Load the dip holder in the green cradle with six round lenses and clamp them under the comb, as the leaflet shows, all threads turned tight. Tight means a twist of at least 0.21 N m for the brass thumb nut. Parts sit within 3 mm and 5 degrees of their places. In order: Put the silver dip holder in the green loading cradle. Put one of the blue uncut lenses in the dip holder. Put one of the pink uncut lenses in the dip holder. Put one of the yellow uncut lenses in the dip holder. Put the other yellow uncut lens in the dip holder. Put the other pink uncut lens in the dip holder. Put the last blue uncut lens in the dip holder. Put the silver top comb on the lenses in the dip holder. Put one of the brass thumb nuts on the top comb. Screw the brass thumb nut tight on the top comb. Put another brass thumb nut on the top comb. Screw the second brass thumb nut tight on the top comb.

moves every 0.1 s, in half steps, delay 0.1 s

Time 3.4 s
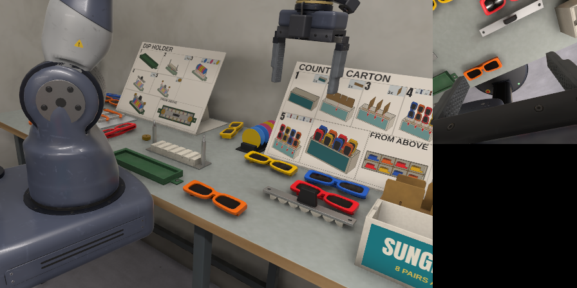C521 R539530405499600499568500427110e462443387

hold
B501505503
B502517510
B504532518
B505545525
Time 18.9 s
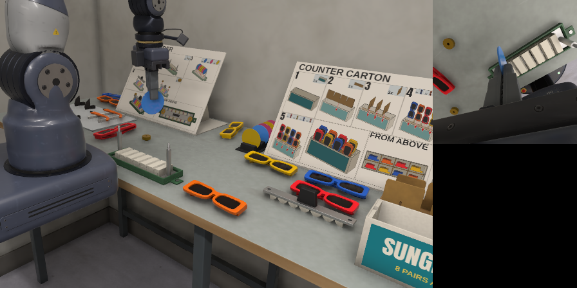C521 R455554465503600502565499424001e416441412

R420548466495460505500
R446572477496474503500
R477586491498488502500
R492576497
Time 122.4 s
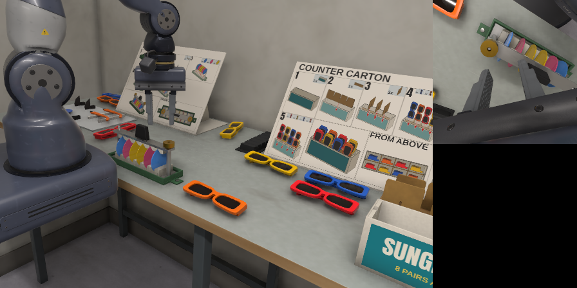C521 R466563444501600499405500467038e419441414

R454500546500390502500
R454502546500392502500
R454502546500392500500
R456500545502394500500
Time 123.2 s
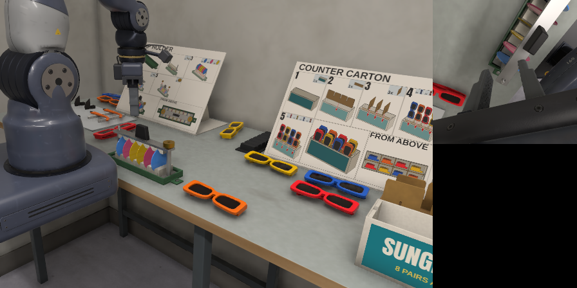C521 R446563464502600500538499408038e418441416

R453500536500392502500
R451500536500390500500
R449500534502390500500
R452500530502394502500
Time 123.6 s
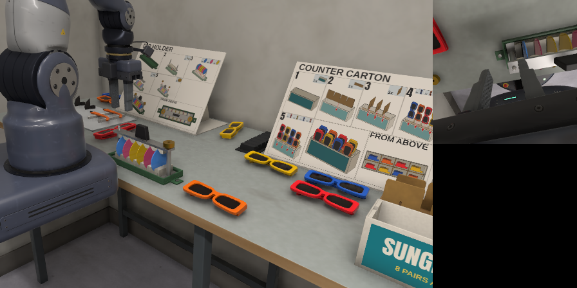C521 R436563472501600500594499465038e418441419

R452500528500394500500
R450500528500392500500
R448498526500390500500
R449498522500390500500
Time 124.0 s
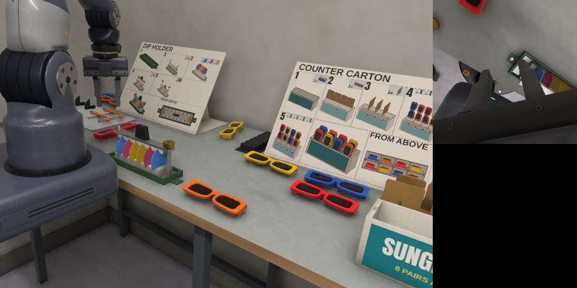C521 R425563479500600500590500543038e417441423

R449500520500394500500
R447500519500394500500
R447500517500394500500
R448500515500394500500
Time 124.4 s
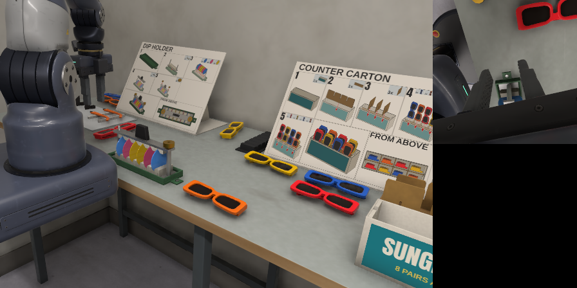C521 R414563483500600500531500595038e415442427

R448498515500392502500
R448498513502392502500
R448500515502390500500
R448504515502392500500
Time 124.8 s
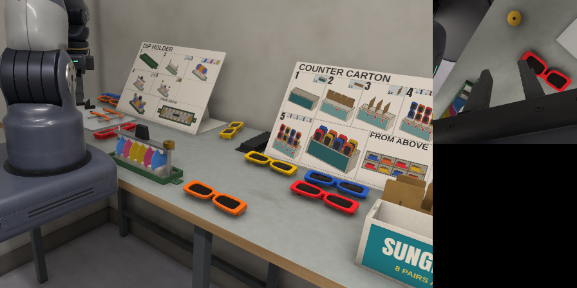C521 R403563487500600500452500588038e412443431

R450522516500394500500
R452546514500398500500
R464570510500426500500
R479586505502458500500
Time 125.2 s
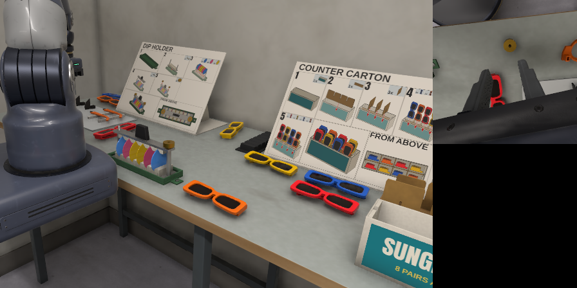C521 R392570490501600499405501530038e406446442

R492574501502480502500
R500550498
R502524498
R502508500
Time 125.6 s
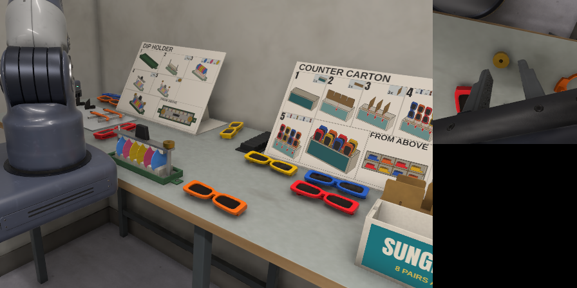C521 R390584491500600500401500517038e403451452

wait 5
R502498498
hold
hold
R506512497500498500500
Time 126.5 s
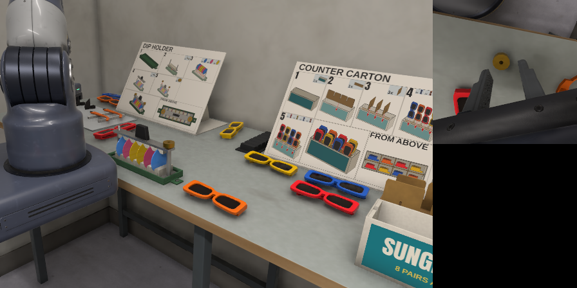C521 R390584491500600500401500517038e403451452

R511528495
R508540497500498500500
R504544497
R502536496
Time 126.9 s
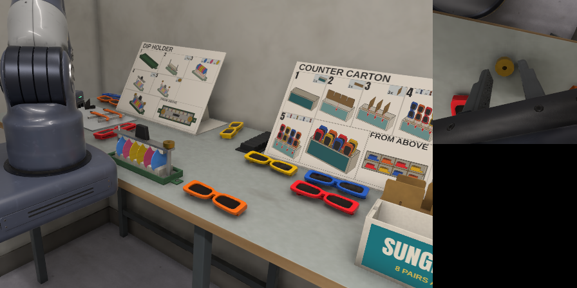C521 R391592491500600500401500516038e401456459

R502524498
R502510498
hold
hold
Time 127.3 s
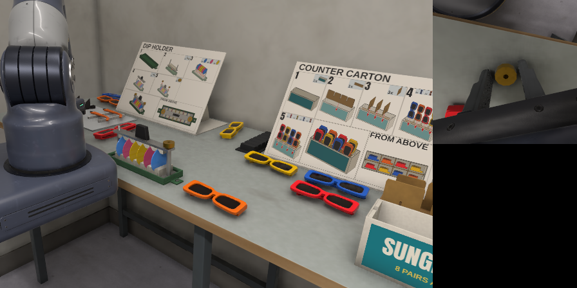C521 R392595490500600500401500516038e401458462

R500498500500500500462
hold
R500500498
hold
hold
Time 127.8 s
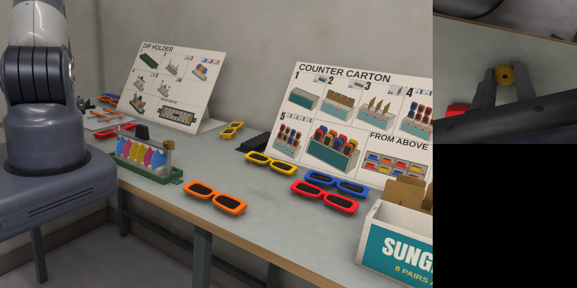C521 R392595490500600500401500516025e401458462

hold
R500490498
R500474498
R500450498
R502424498
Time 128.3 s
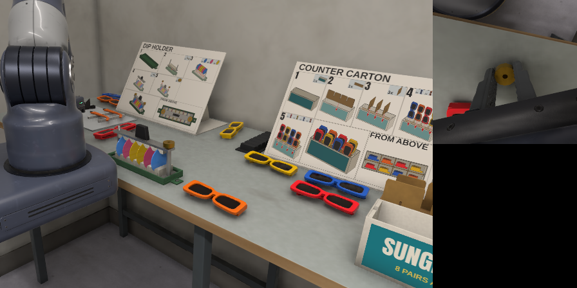C521 R391592490500600500401500516025e402454457

R502406498
R502396498
R517400490498504500500
R541414479498510500500
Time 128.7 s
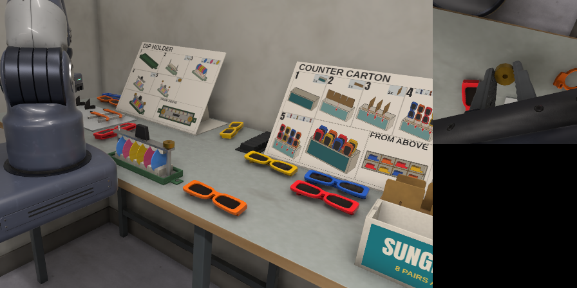C521 R392571490500600500401500516025e408445438

R565438468500518500500
R584468460500524500500
R593490453500526498500
R593500451500524498500
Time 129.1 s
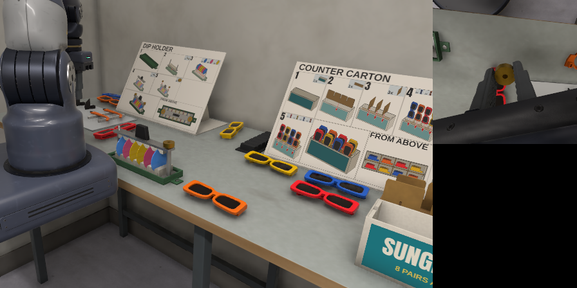C521 R406560483499600500405499530025e415441423

R593500447498524498500
R594500445498526500500
R590504445500524500500
R583508448500522498500
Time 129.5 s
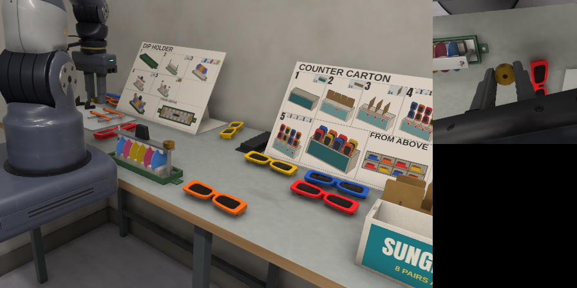C521 R426560471499600499412499547025e417441413

R566518460498518498500
R537528479498510498500
R515528492
hold
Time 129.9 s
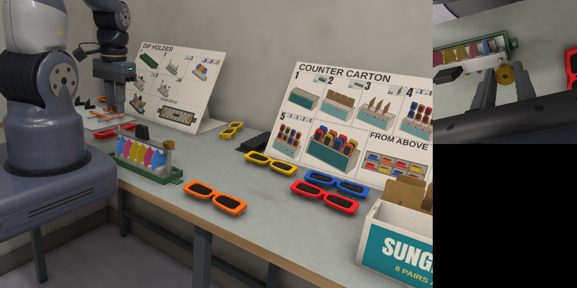C521 R437565464499600499417500556025e418441416

hold
hold
R500514500
R500526500
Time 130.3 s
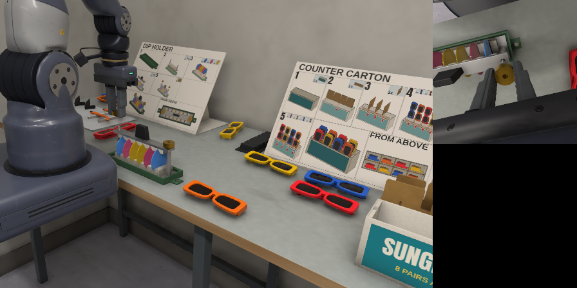C521 R437567464500600499417500556025e418441417

R500532500
R500530500
R500526500
R500518500
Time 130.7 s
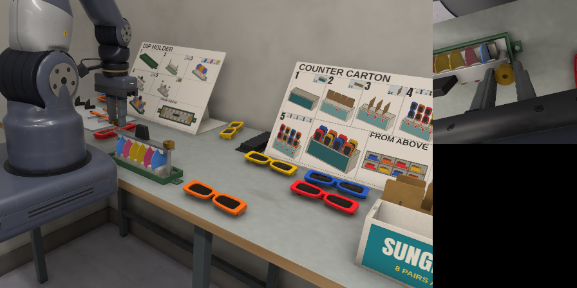C521 R437572464500600499417500556025e421442424

R500520500
R500518498500500500500
hold
R500516498
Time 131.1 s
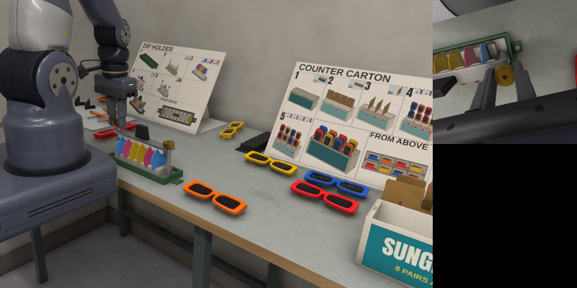C521 R437573464500600500417501556025e421442424

R500514498
R500498498
R500482498
R500466500
R500460498
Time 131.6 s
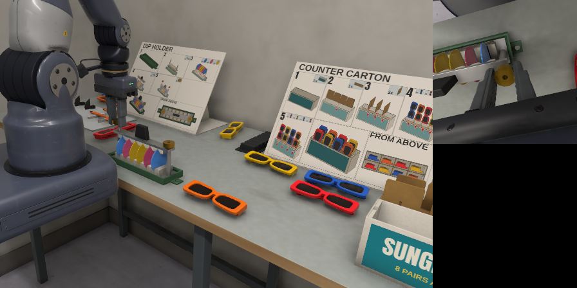C521 R437570464500600499417500556025e419441420

R502476498
R502490500
hold
R500500500
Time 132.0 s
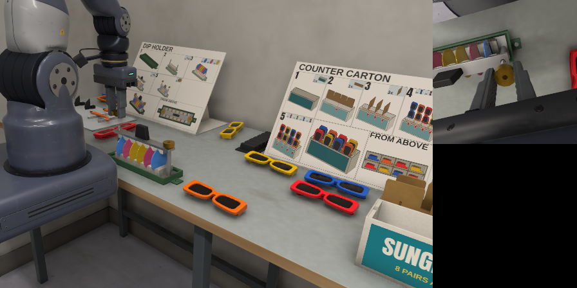C521 R437566464500600499417501556025e418441416

hold
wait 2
R500502500
hold
hold
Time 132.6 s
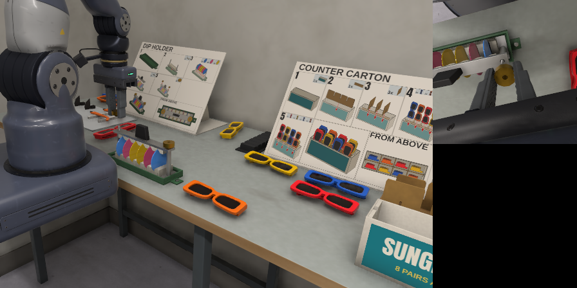C521 R437566464500600499417501556025e418441417

hold
R500512498
R500526500
R500532500500500498500
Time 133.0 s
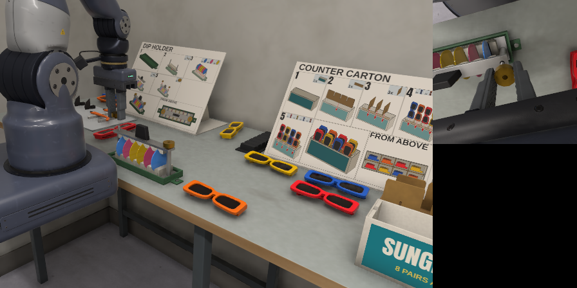C521 R437569464500600499417501556025e419441420

R500532500
R500526500
R500520500
R500522498
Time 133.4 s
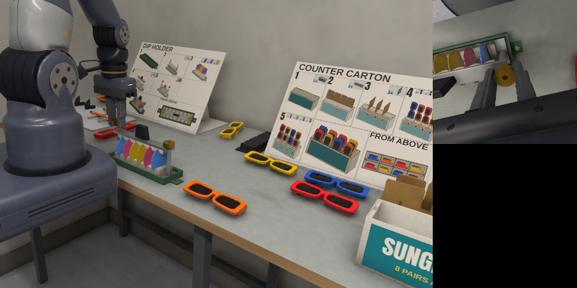C521 R437573464501600499417502556025e421442425

R500520498
hold
hold
R500500498
R500482498
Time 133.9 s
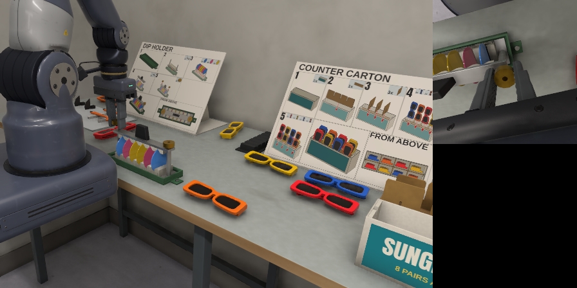C521 R437574464501600499417501556025e421442425

R500466498
R500460500
R500474500
hold
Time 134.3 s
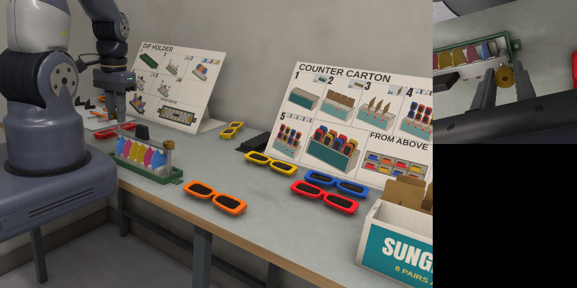C521 R436567464501600499417501556025e418441417

hold
hold
R506512497
R508524497500502502500
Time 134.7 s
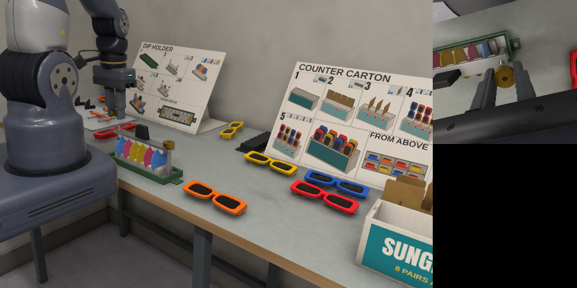C521 R437567464501600499417501556025e419441419

R508528497500504502500
R506528497500504500500
R502526496
R500520498
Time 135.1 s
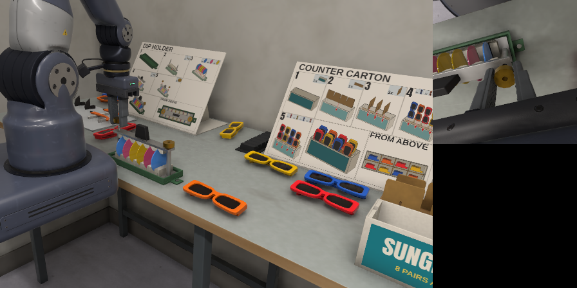C521 R438573464500600499419501558025e422442426

hold
hold
hold
R502502500500500500510
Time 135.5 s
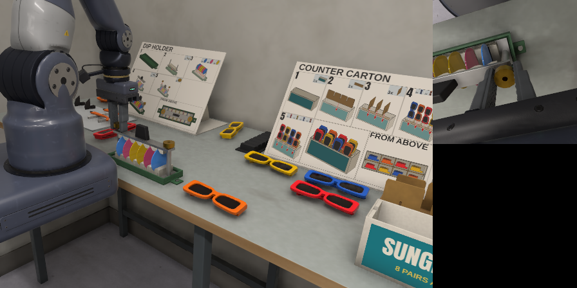C521 R438575464500600499419501558025e423442427

R502502500500500500509
hold
hold
R500498498
R500492498
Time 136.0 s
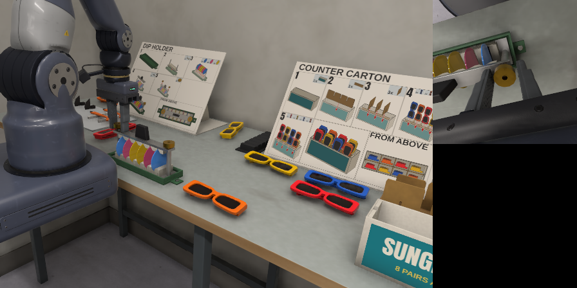C521 R438575464500600499419501558034e423442427

R500490498500500500466
hold
hold
hold
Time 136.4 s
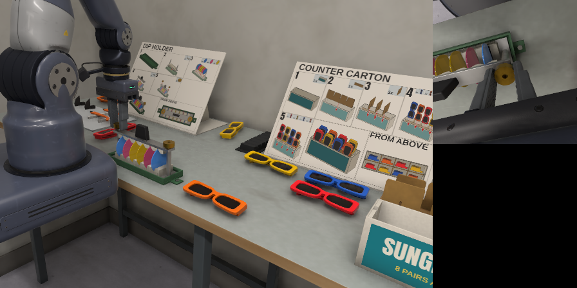C521 R438574464500600499419501558025e422442426

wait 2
R502500500500550500500
R502502500500600500500
R502504500502618500500
R502504500502620500500
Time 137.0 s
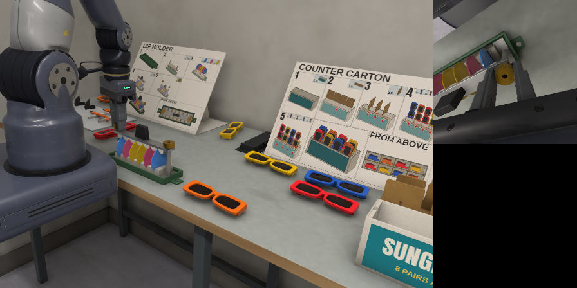C521 R438574464500600499454501589025e422442426

R502504500500618500500
R502502500500620500500
R502502498500622498500
R502502498500620498500
